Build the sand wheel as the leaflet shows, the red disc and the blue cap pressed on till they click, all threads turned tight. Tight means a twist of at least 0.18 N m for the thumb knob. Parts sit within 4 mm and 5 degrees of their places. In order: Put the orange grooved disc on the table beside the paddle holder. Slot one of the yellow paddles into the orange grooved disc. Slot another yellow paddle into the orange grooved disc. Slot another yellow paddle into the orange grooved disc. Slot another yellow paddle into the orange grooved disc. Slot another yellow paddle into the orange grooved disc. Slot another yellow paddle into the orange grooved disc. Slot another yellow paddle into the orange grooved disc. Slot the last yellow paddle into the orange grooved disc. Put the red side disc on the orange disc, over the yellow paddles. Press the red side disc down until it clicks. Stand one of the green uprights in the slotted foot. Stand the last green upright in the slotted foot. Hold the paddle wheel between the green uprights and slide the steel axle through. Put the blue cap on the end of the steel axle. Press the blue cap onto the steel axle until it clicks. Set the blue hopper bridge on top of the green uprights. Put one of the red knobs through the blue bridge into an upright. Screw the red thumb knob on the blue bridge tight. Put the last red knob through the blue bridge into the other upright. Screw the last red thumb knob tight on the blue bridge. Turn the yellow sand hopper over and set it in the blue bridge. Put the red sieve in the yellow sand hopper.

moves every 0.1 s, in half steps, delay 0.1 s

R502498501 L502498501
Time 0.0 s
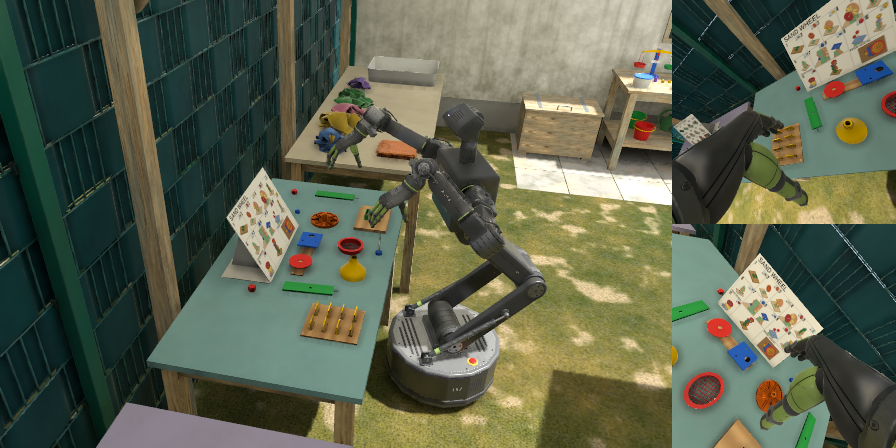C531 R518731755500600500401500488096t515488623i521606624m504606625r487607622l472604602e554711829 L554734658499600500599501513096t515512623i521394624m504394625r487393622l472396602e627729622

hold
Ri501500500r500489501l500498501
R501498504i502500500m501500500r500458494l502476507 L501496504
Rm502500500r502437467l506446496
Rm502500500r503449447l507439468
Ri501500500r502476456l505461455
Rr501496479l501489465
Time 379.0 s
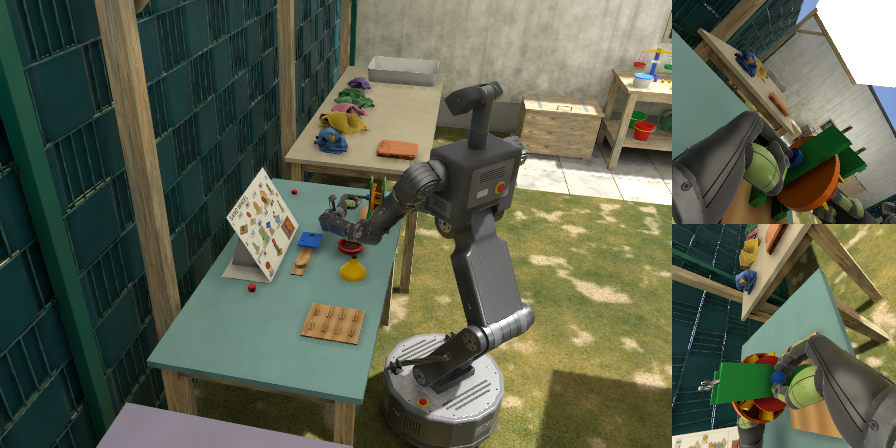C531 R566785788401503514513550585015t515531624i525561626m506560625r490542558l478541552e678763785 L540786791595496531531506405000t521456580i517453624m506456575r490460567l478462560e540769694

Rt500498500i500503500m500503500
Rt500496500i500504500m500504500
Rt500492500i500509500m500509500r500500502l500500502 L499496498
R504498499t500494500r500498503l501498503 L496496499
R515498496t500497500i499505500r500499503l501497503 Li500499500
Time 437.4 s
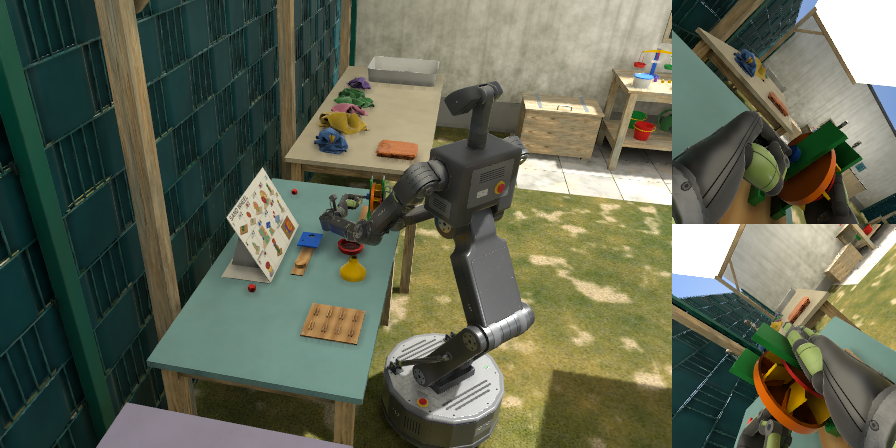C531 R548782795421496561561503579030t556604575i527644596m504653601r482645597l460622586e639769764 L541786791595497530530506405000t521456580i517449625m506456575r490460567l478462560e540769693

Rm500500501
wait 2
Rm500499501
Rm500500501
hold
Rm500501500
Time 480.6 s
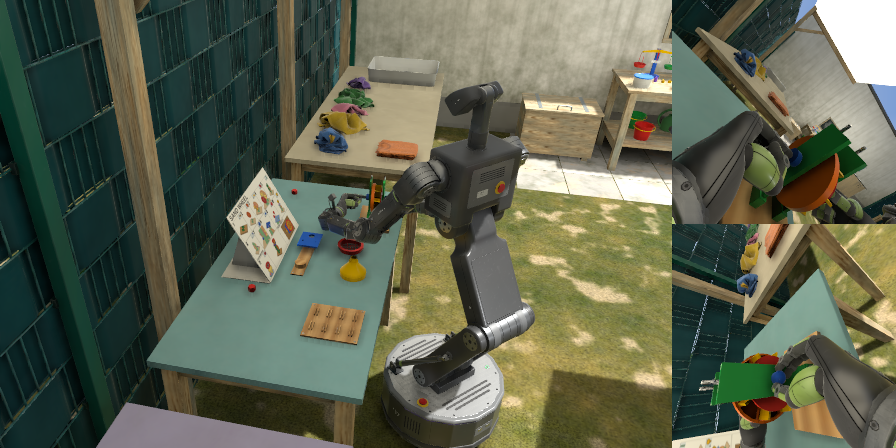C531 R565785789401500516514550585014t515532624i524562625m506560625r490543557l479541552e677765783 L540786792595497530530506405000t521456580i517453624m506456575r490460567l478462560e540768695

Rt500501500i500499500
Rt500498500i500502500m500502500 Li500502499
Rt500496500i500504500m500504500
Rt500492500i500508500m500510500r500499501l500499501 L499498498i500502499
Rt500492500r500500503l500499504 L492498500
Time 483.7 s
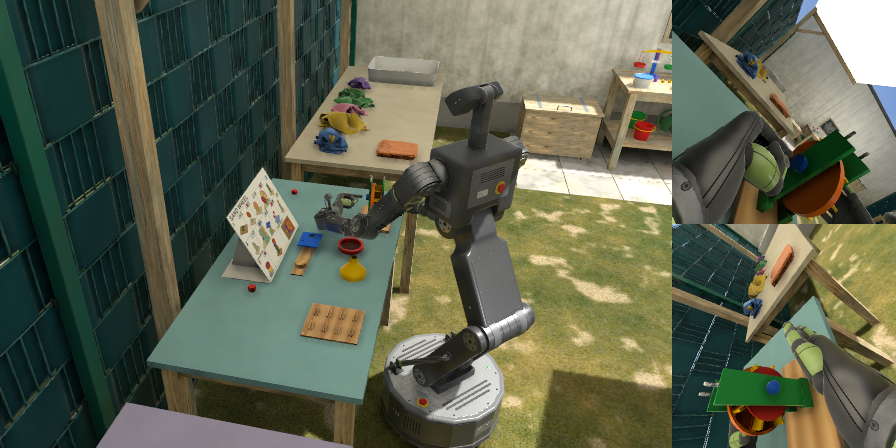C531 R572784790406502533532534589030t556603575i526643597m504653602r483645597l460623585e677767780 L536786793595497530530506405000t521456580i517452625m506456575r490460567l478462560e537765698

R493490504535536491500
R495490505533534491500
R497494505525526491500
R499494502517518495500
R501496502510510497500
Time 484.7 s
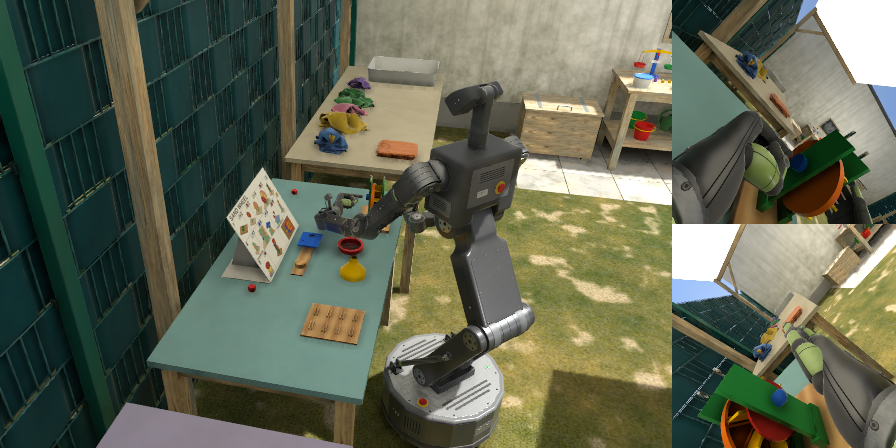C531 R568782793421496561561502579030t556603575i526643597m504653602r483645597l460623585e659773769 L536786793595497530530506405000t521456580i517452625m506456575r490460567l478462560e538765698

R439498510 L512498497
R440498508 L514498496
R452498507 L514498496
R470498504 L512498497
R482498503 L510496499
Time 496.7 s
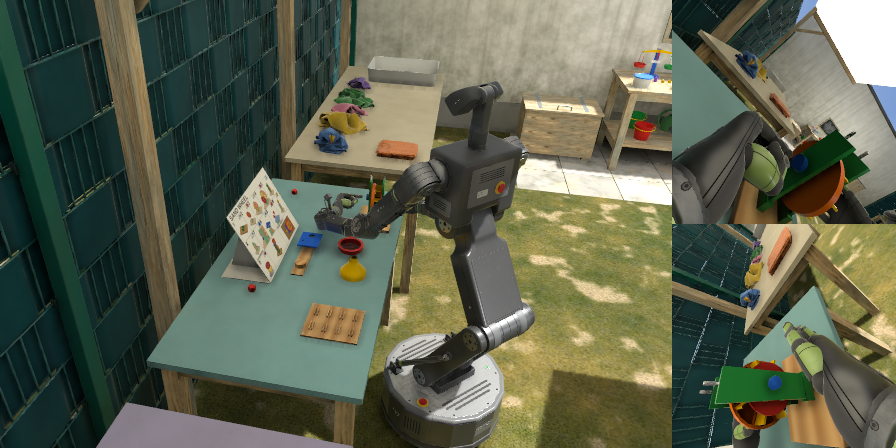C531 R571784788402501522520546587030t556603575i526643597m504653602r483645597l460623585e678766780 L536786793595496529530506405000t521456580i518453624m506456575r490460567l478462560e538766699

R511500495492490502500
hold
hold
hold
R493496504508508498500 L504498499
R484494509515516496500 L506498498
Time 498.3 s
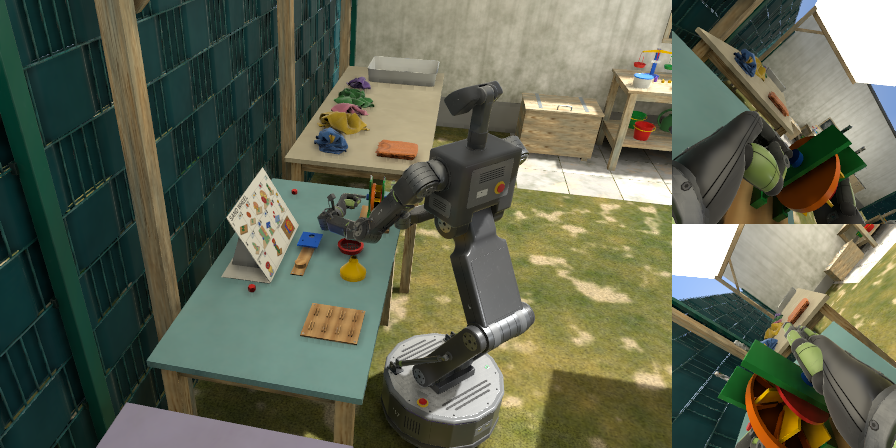C531 R554780797421495561560503580030t556603575i526643597m504653602r483645597l460623585e645770768 L539786792595497530530506405000t521456580i518453624m506456575r490460567l478462560e540768695

R496498501 L506498498
R498498501
R498498501 L506498498
R496498501 L506498498
R496498499 L506498498
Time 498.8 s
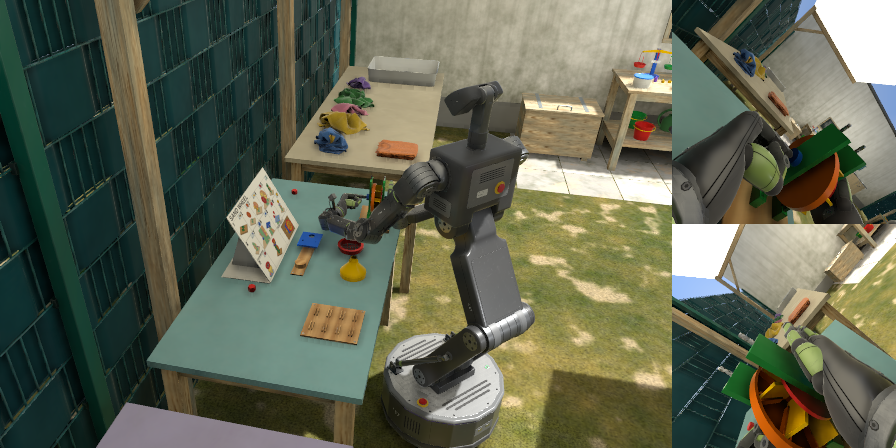C531 R552780798421495561561503580030t556603575i526643597m504653602r483645597l460623585e644769767 L540786792595497530530506405000t521456580i518453624m506456575r490460567l478462560e540768695

R496496499 Li499499500
R498496501
R500496500
Li499498501
hold
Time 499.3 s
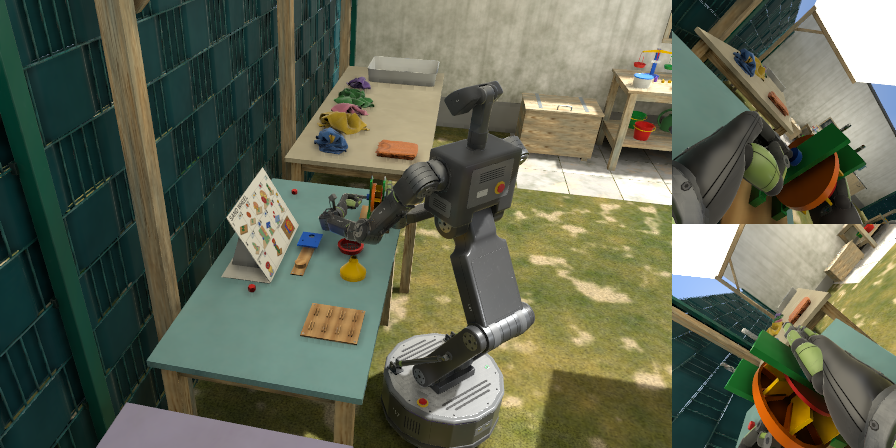C531 R550780798421495561561503580030t556603575i526643597m504653602r483645597l460623585e642769767 L540786792595497530530506405000t521456580i517453624m506456575r490460567l478462560e540769695

R500498500
hold
hold
Li500501500
L506498500
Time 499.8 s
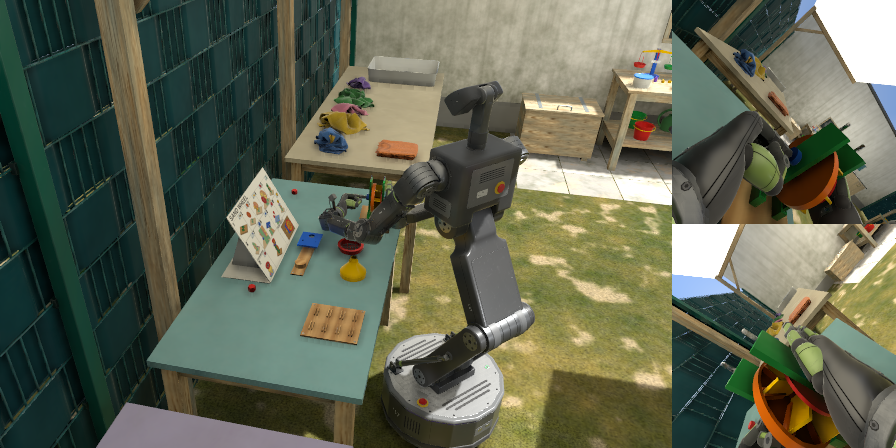C531 R550780798421495560560503580030t556603575i526643597m504653602r483645597l460623585e642769767 L540786792595497530530506405000t521456580i517451625m506456575r490460567l478462560e540768695

hold
hold
hold
hold
hold
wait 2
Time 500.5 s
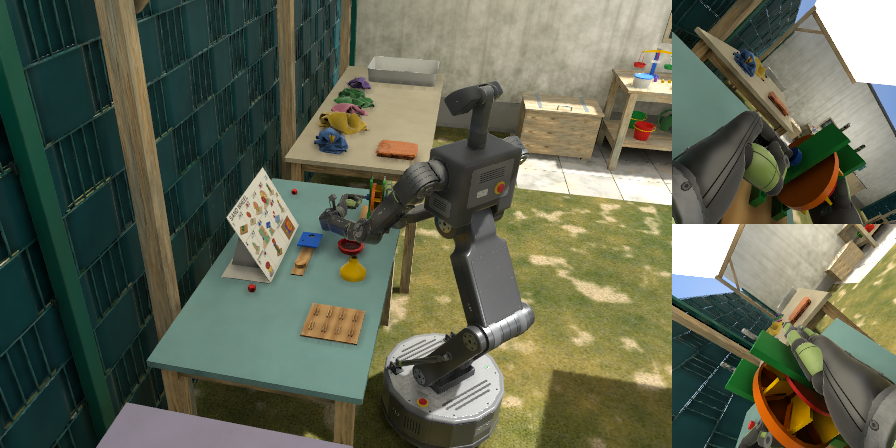C531 R550780798420495560560503580030t556603575i526643597m504653602r483645597l460623585e642769767 L540786792595497530530506405000t521456580i517452624m506456575r490460567l478462560e540769695

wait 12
Li500499500
hold
hold
Li499497501
hold
hold
hold
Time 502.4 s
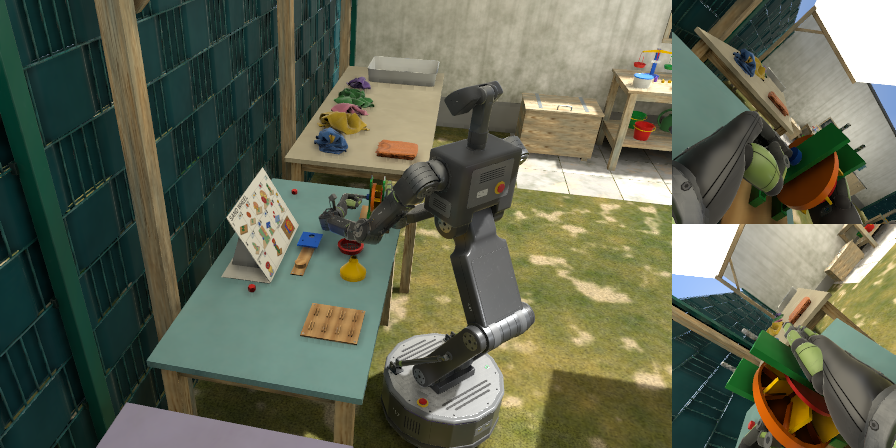C531 R550780798420495560560503580030t556603575i526643597m504653602r483645597l460623585e642769767 L540786792595497530530506405000t521456580i517451625m506456575r490460567l478462560e540769695

hold
Li500500499
hold
hold
Li499498501
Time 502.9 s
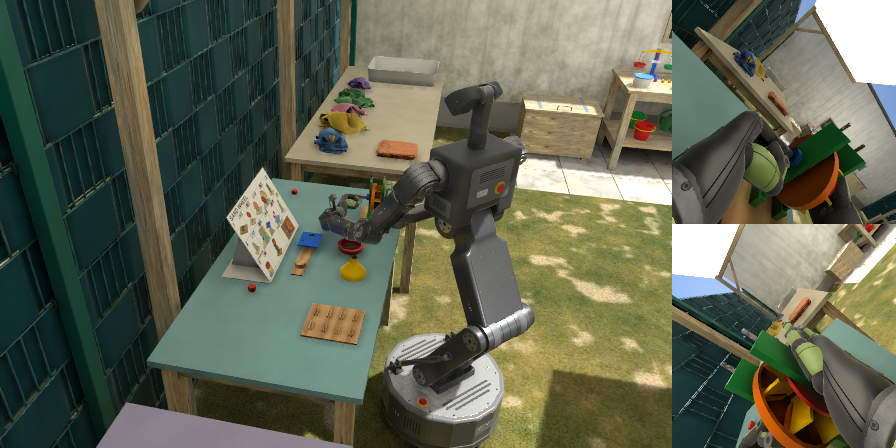C531 R550780798420495560560503580030t556603575i526643597m504653602r483645597l460623585e642769767 L540786792595497530530506405000t521456580i517453624m506456575r490460567l478462560e540769695

hold
R500498500
R498498501
R496496501
R496496501
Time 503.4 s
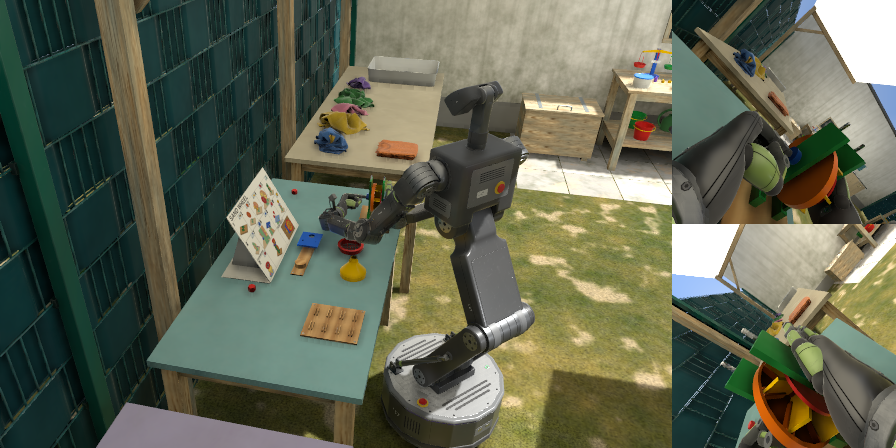C531 R550780798421495560560503580030t556603575i526643597m504653602r483645597l460623585e642769767 L540786792595497530530506405000t521456580i517450625m506456575r490460567l478462560e540769695

hold
Li500501499
Li500502499
Li500501500
Li500503499
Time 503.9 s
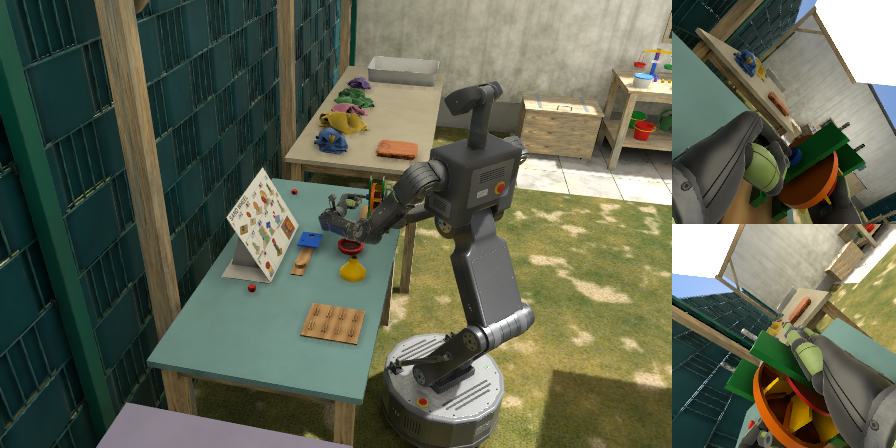C531 R550780798420495560560503580030t556603575i526643597m504653602r483645597l460623585e642769767 L540786792595497530530506405000t521456580i517450625m506456575r490460567l478462560e540768695

Li500504499
hold
Li500502499
Li500504499
hold
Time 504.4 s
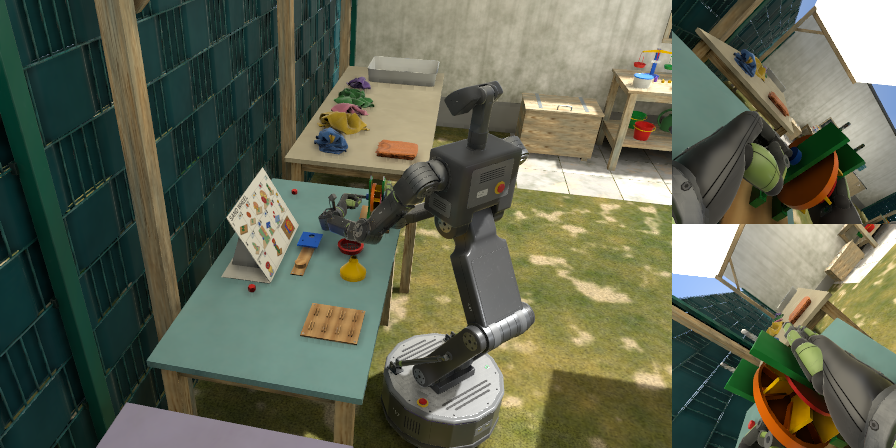C531 R550780798420495560560503580030t556603575i526643597m504653602r483645597l460623585e642769767 L540786792595497530530506405000t521456580i517452624m506456575r490460567l478462560e540768695

hold
Li500502499
R502496499
R508496498 Li500503499
R508498500 Li500501500
R507498502 Li500502499
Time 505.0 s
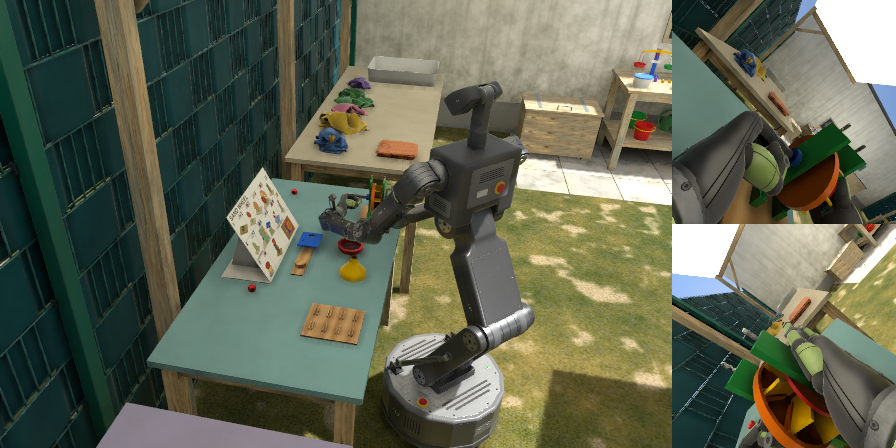C531 R550780798420495560560503580030t556603575i526643597m504653602r483645597l460623585e642769767 L540786792595497530530506405000t521456580i517452624m506456575r490460567l478462560e540769695

R506498507
R505498511
R504498514 Li500503499
R505498511 Li500502500
R504498507
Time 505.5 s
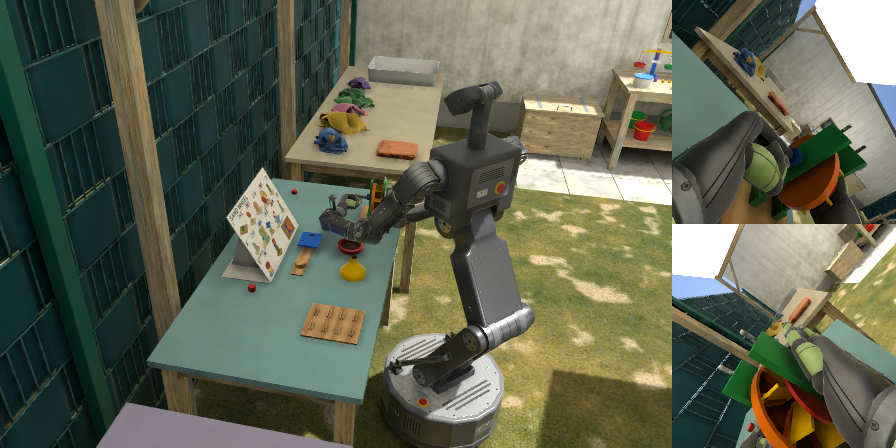C531 R551780800421495560560503580030t556603575i526643597m504653602r483645597l460623585e643769768 L540786792595497530530506405000t521456580i517453624m506456575r490460567l478462560e541769695

hold
R500498500
R496498499
R496496499 Li500499500
R498496501
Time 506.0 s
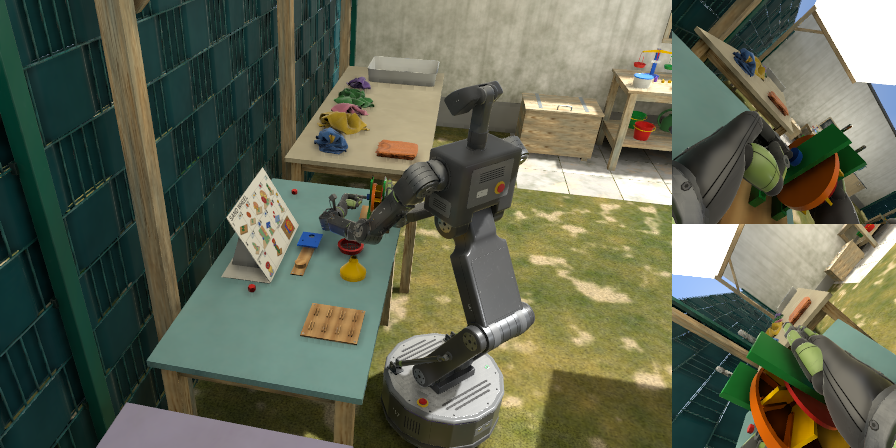C531 R550780801421495561560503580030t556603575i526643597m504653602r483645597l460623585e643769768 L540786792595497530530506405000t521456580i518454624m506456575r490460567l478462560e541769695

hold
hold
R499498498
Li499498501
hold
Li499497501
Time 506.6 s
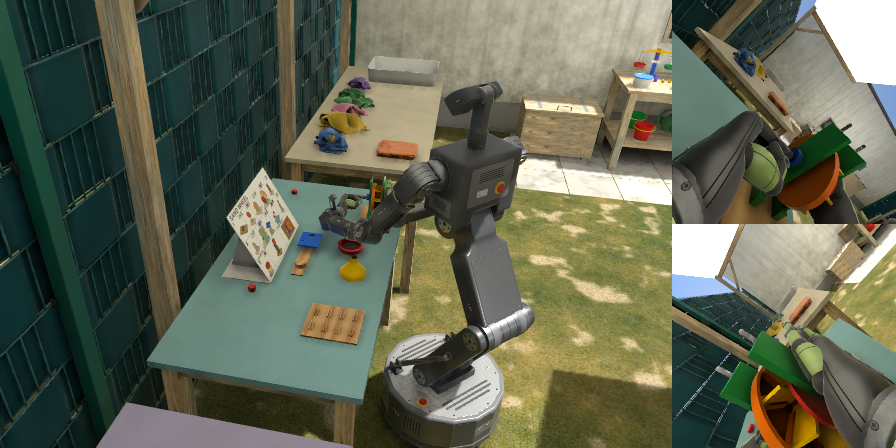C531 R550780801421495560560503580030t556603575i526643597m504653602r483645597l460623585e642769768 L540786792595497530530506405000t521456580i518454624m506456575r490460567l478462560e540769695

hold
hold
hold
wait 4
R506496498 L502496499
R512496497 L500496500
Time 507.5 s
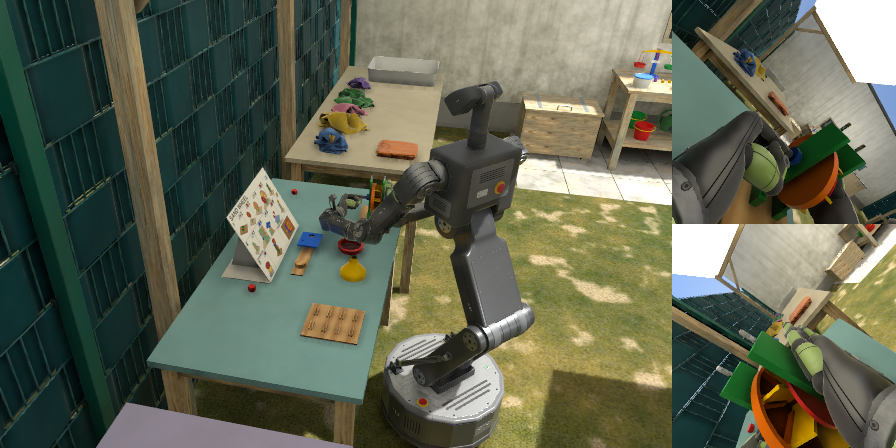C531 R550780801420495560560503580030t556603575i526643597m504653602r483645597l460623585e642769768 L540786792595497530530506405000t521456580i517452625m506456575r490460567l478462560e540769695

R511498493
R505500488
R501500489
Re495496503 Li500499500
R500498500 L504498499i500499500
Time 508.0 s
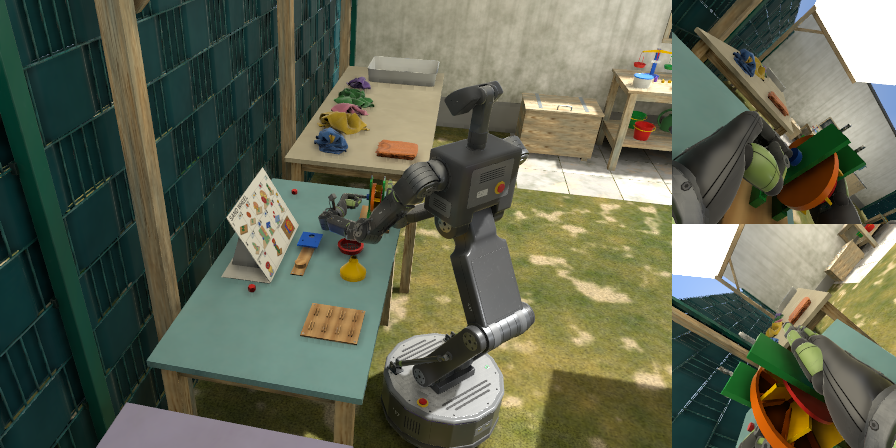C531 R551780799421495560560503580030t556603575i526643597m504653602r483645597l460623585e643769767 L540786792596497529530506405000t521456580i517452625m506456575r490460567l478462560e540768695

R499496502 Li500499500
R496496501 L508498498
R496496499 L510498497
R496496499
R494496500 L510498499
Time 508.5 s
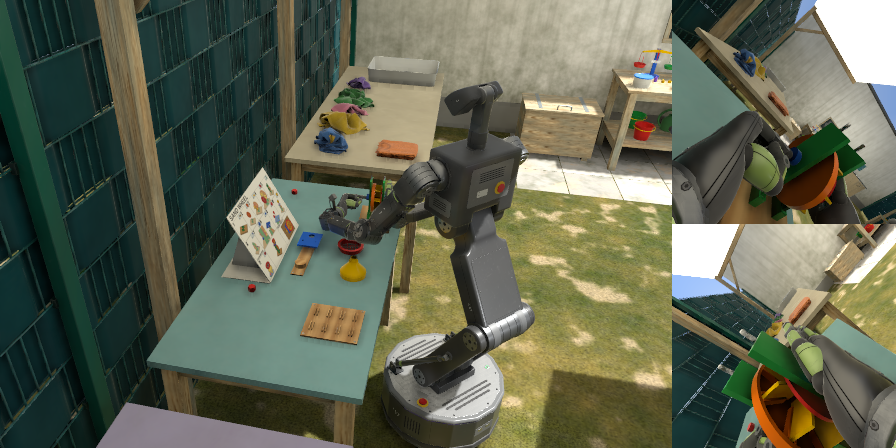C531 R550780799421495561561503579030t556603575i526643597m504653602r483645597l460623585e642769768 L540786792595497530530506405000t521456580i518454624m506456575r490460567l478462560e540769694

hold
Li499497501
hold
Li499497501
hold
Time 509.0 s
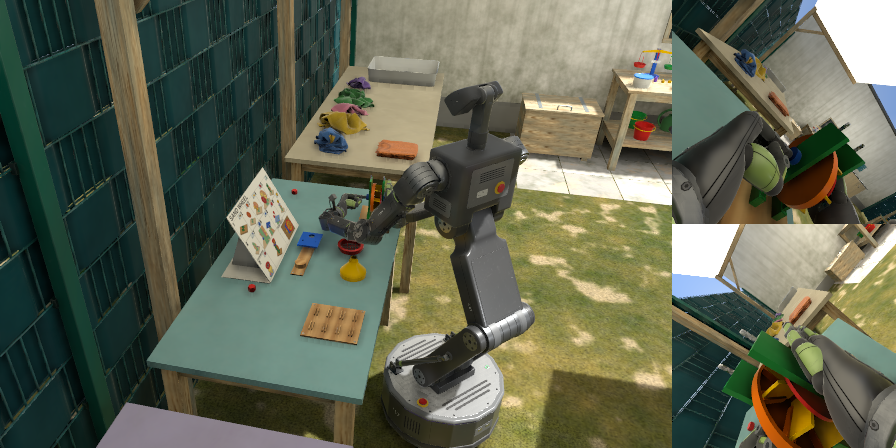C531 R550780799420496560560503580030t556603575i526643597m504653602r483645597l460623585e642769768 L540786792595497530530506405000t521456580i517452625m506456575r490460567l478462560e540769694

hold
Li500501500
hold
Li500502499
hold
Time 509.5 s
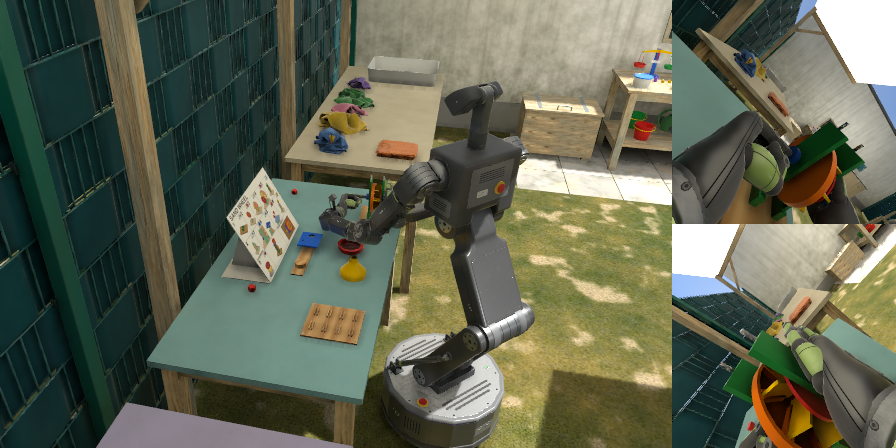C531 R550780799420496560560503580030t556603575i526643597m504653602r483645597l460623585e642769768 L540786792595497530530506405000t521456580i517450625m506456575r490460567l478462560e540769694

hold
Li501504498
Li501504499
R500494500 L510498499
R504494499 L508498500
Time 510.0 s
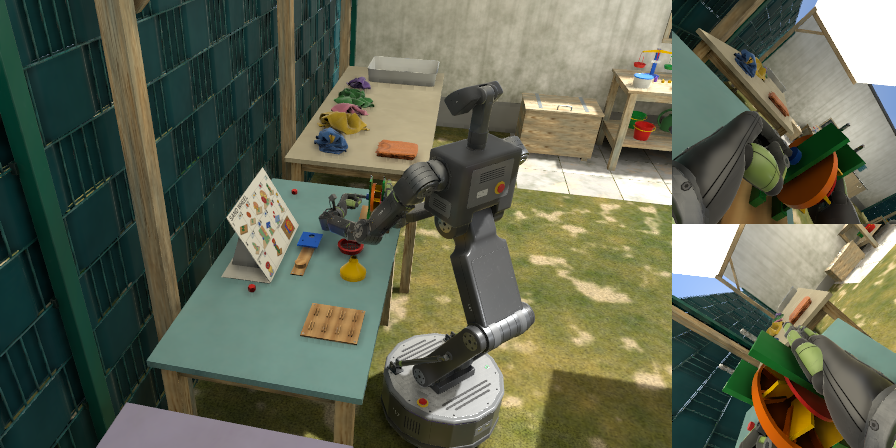C531 R550781799420496560560503580030t556603575i526643597m504653602r483645597l460623585e642769768 L540786792595497530530506405000t521456580i517451625m506456575r490460567l478462560e540769694

R506496498 L504498501
R508496498 L502496501i500502499
R507494494
R503490489
Li500499501
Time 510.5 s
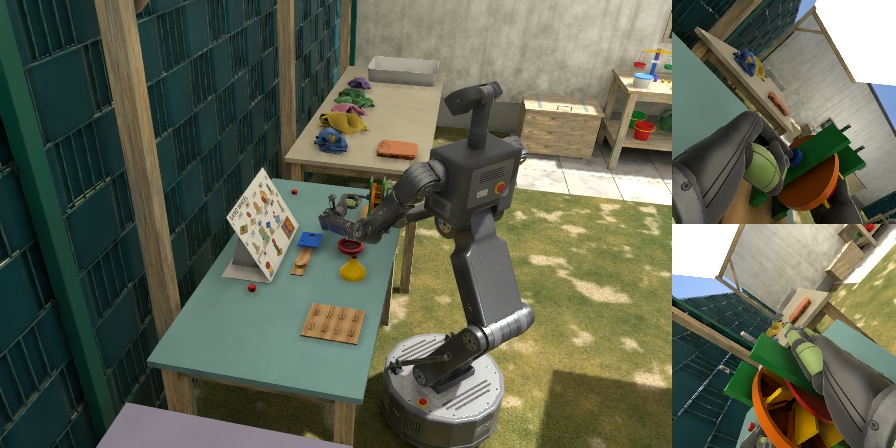C531 R551780799420495560560503580030t556603575i526643597m504653602r483645597l460623585e643769768 L540786792595497530530506405000t521456580i518454624m506456575r490460567l478462560e540768695

Li500501500
R502496499 Li500501500
R500496500 L504498499i500499500
R496496501 L506498498i500498501
R494496500 L508498498
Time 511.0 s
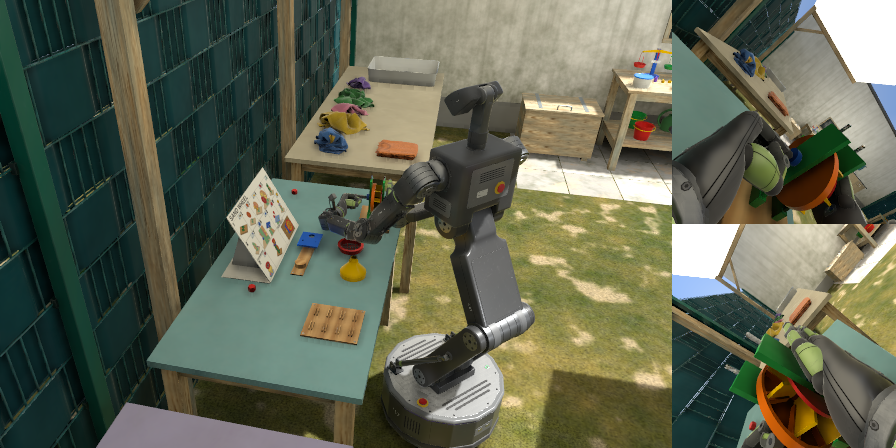C531 R550779798421495561560503580030t556603575i526643597m504653602r483645597l460623585e643769767 L540786792595497530530506405000t521456580i518454624m506456575r490460567l478462560e540768695

R494496500 L510498497i499497501
hold
R496496501
L513500501
hold
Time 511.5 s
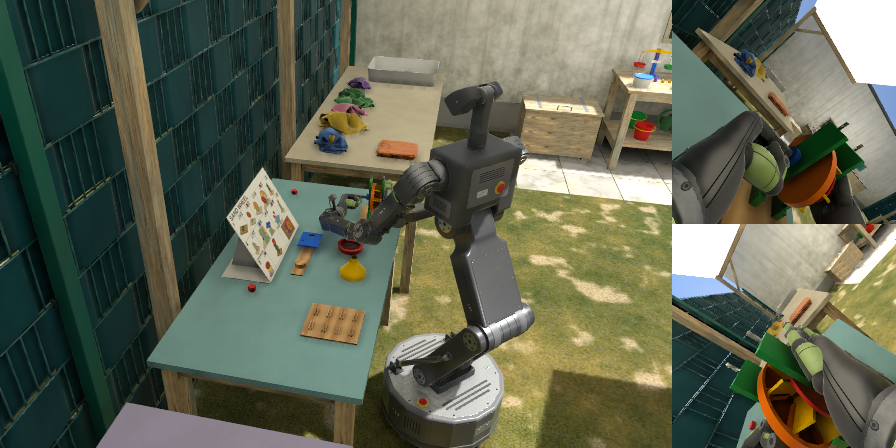C531 R550779798421496561560503580030t556603575i526643597m504653602r483645597l460623585e642769767 L540786792595497530530506405000t521456580i517451625m506456575r490460567l478462560e540769694

Li500501500
hold
Li500502499
R496494499
hold
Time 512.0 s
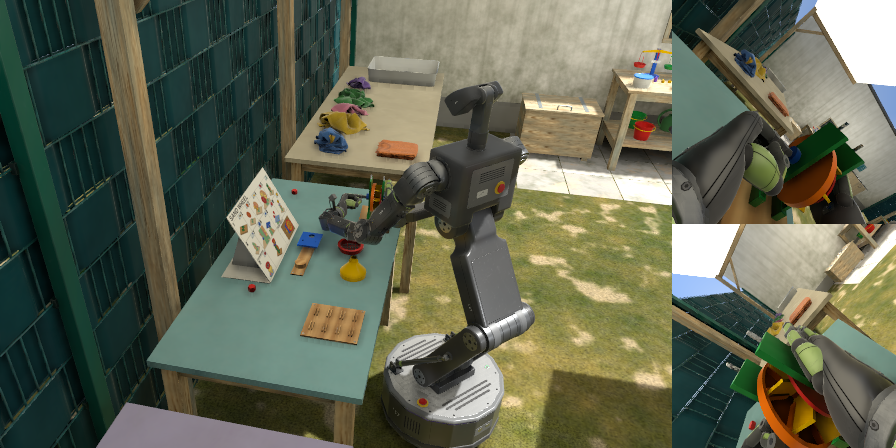C531 R550779798421496561560503580030t556603575i526643597m504653602r483645597l460623585e642769767 L540786792595497530530506405000t521456580i517450625m506456575r490460567l478462560e540769694

Li501504499
hold
Li501506498
Li500503499
hold
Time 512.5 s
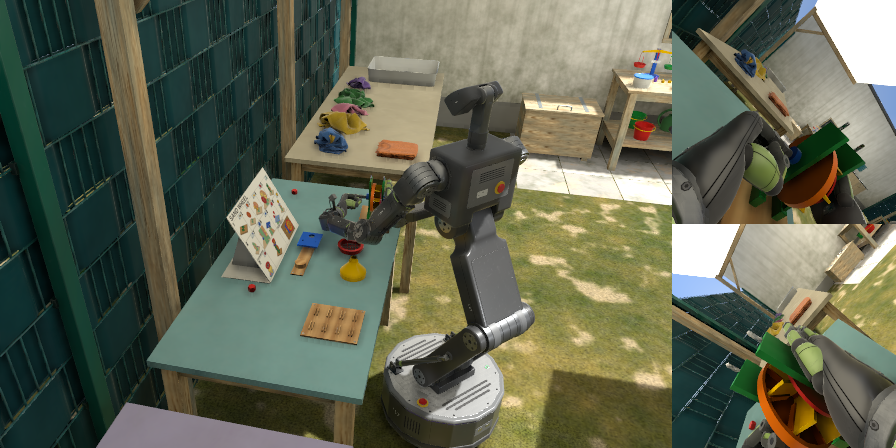C531 R550779798421496561560503580030t556603575i526643597m504653602r483645597l460623585e642769767 L540786792595497530530506405000t521456580i517452625m506456575r490460567l478462560e540769694

R498496501 L510498499
R502496499 L508498500
R504496499 L506498500
R508496498 L502498501
R507498496
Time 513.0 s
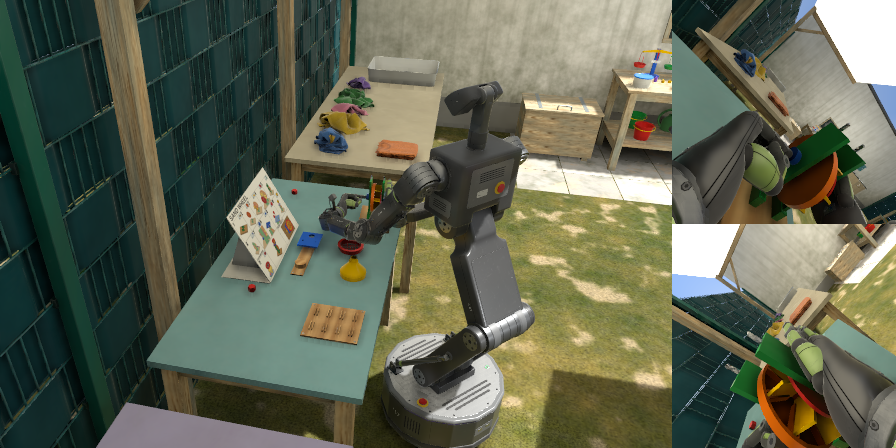C531 R550779798420495560560503580030t556603575i526643597m504653602r483645597l460623585e642769767 L540786792595497530530506405000t521456580i517453624m506456575r490460567l478462560e540769694

R505502495
R502506493 Li500499500
R502506491
R500504492
R499502496
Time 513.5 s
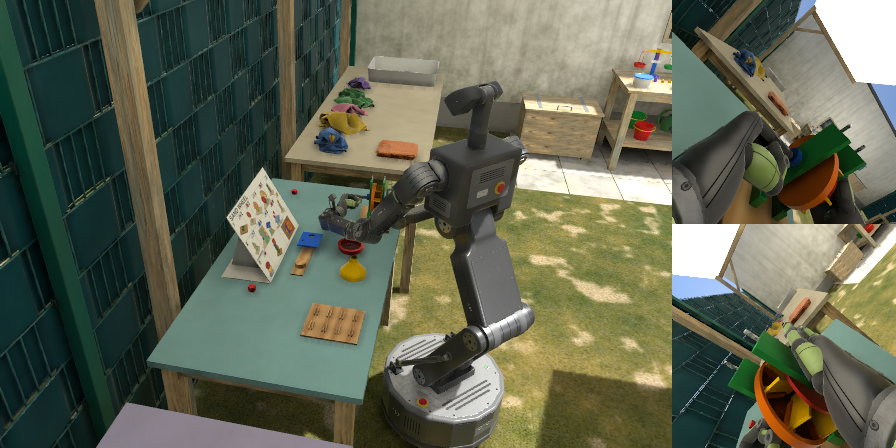C531 R550780796421495561560503580030t556603575i526643597m504653602r483645597l460623585e642770766 L540786792596497530530506405000t521456580i518454624m506456575r490460567l478462560e540768695

R498498501 L506498498
R496496501 L508498498
R496496501 L508498498
R496496501 L510498499
R496496501 L510498499i499497501
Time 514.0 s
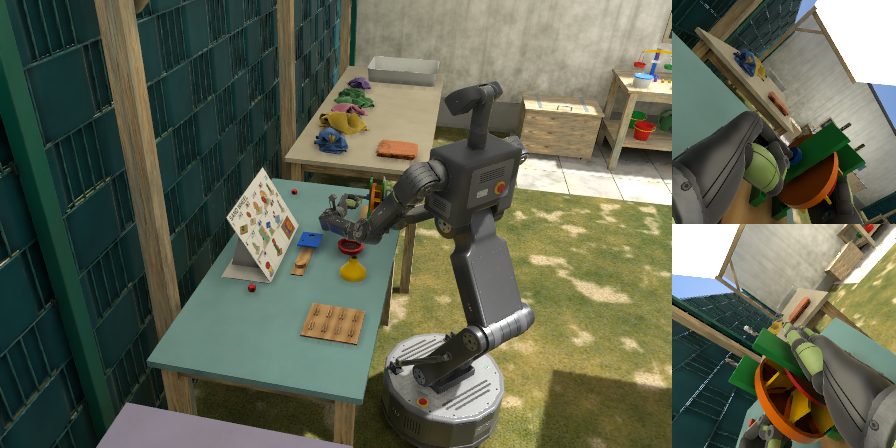C531 R549780796421495561561503580030t556603575i526643597m504653602r483645597l460623585e641769765 L540786792595497530530506405000t521456580i518454624m506456575r490460567l478462560e540769694

hold
Li499497501
hold
hold
hold
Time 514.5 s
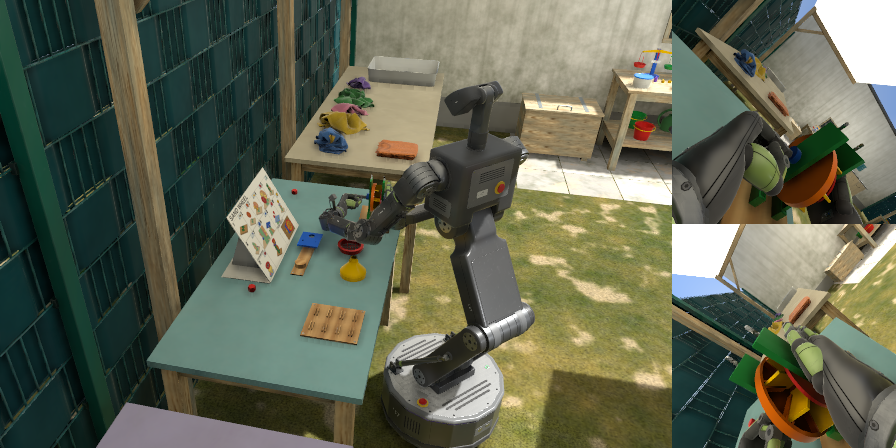C531 R549780796421495561561503580030t556603575i526643597m504653602r483645597l460623585e641769765 L540786792595497530530506405000t521456580i517451625m506456575r490460567l478462560e540769694

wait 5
Li500500499
hold
R500496500
R504496499 L506498500i500498501
R506496498 L504496501
R508496500 L502496499
